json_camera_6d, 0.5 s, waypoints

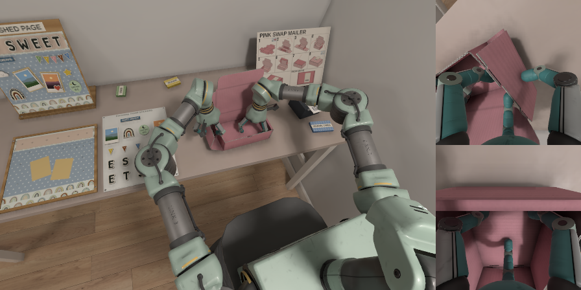R 155 -79 1007, -7 53 85, -18 83 -53, 76, tips 0 -46 146, 40 23 146, -40 23 146. L -23 -65 917, 13 46 88, -93 35 -4, 45, tips 0 32 133, 26 -15 132, -26 -15 132. Base. Camera 822, 7 -52 -85
{"right": {"position": [0.155, -0.079, 1.007], "rotation": [0.981, 0.190, -0.038, -0.181, 0.828, -0.530], "gripper": 0.076, "thumb": [0.000, -0.046, 0.146], "index": [0.040, 0.023, 0.146], "middle": [-0.040, 0.023, 0.146]}, "left": {"position": [-0.023, -0.065, 0.917], "rotation": [0.332, 0.817, -0.472, -0.934, 0.354, -0.043], "gripper": 0.045, "thumb": [0.000, 0.032, 0.133], "index": [0.026, -0.015, 0.132], "middle": [-0.026, -0.015, 0.132]}, "base": [0.000, 0.000, 0.000]}

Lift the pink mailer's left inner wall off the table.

{"right": {"position": [0.154, -0.070, 1.021], "rotation": [0.982, 0.185, -0.038, -0.178, 0.833, -0.524], "gripper": 0.083, "thumb": [0.000, -0.046, 0.147], "index": [0.036, 0.022, 0.147], "middle": [-0.051, 0.027, 0.148]}, "left": {"position": [0.004, -0.085, 0.905], "rotation": [0.329, 0.817, -0.474, -0.934, 0.354, -0.037], "gripper": 0.044, "thumb": [0.000, 0.030, 0.133], "index": [0.026, -0.015, 0.133], "middle": [-0.026, -0.015, 0.133]}, "base": [0.000, 0.000, 0.000]}
